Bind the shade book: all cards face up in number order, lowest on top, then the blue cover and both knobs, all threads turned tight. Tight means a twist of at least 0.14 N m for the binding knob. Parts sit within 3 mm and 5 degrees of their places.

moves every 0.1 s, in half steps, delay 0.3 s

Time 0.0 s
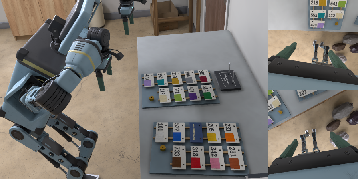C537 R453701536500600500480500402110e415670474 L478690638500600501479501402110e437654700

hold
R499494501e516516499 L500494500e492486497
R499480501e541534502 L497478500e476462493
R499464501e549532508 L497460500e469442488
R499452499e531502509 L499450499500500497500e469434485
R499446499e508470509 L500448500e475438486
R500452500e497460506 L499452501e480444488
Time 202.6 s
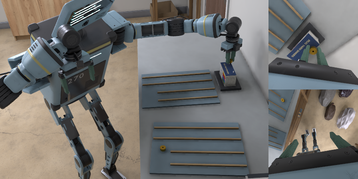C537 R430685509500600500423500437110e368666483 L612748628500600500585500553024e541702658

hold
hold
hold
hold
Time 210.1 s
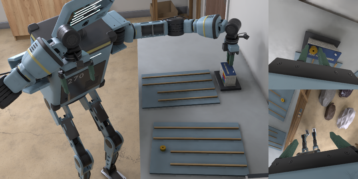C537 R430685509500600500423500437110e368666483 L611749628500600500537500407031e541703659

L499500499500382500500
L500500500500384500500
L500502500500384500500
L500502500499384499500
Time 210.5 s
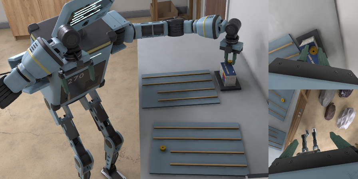C537 R430685509500600500423500437110e368666483 L611749628500600501591500458031e541702659

L500500500499410499500
L500498500500454500500
L500500500
hold
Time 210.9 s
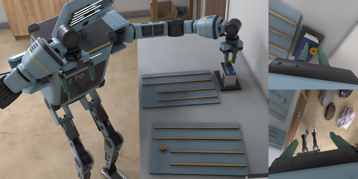C537 R430685509500600500423500437110e368666483 L612750628501600500589500546031e541704659

hold
L500500500500500500488
hold
hold
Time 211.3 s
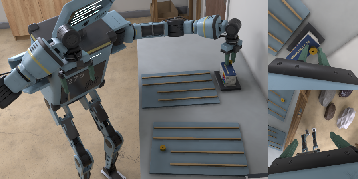C537 R430685509500600500423500437110e368666483 L612749628500600500586500551031e541704658

hold
L500500500500526500500
L500500500500572500500
L500500500500606500500
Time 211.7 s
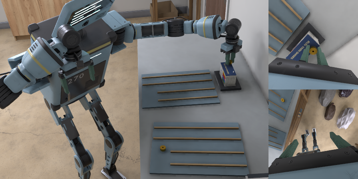C537 R430685509500600500423500437110e368666483 L612749628500600500587500549025e541704658

L499500499500616500500e500494503
L499500499500616500500
L499500499500616500500
L497500500501618501500
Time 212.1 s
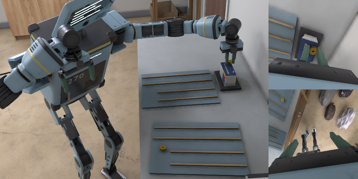C537 R430685509500600500423500437110e368666483 L612750628501600500599499486025e541703659

L497500500501618501500
L497500500500616500500
L497500500500616500500e500492506
L497500500501618501500
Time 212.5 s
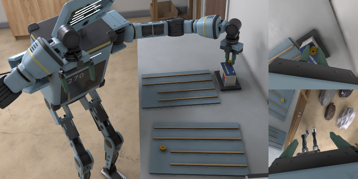C537 R431685509500600500423500437110e368666483 L612750628501600500553500415025e541703659

L497500500501618501500
L497500500501616501500
L496500501501618501500
L497500503503618500500
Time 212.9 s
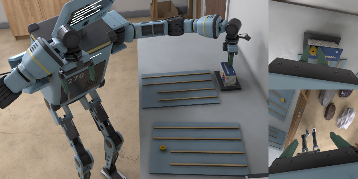C537 R430685509500600500423500437110e368666483 L612750628500600499459500409025e541702659

L497500503503618500500
L497500503500616500500
L499500501500616500500e500492503
L499500501503618500500
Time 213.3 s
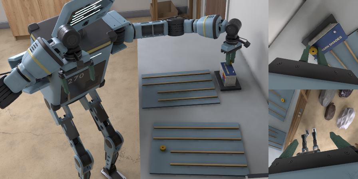C537 R430685509500600500423500437110e368666483 L612750628500600500404500473025e541702659

L500500503503618500500
L500500503500616500500
L500500503500616500500
L500500503500618500500
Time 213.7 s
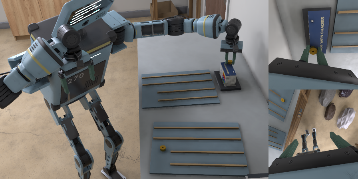C537 R430685509500600500423500437110e368666483 L612750628500600500412500547025e541701659

L500500503500616500500
L500500503501590499500
L501500501501546499500
hold
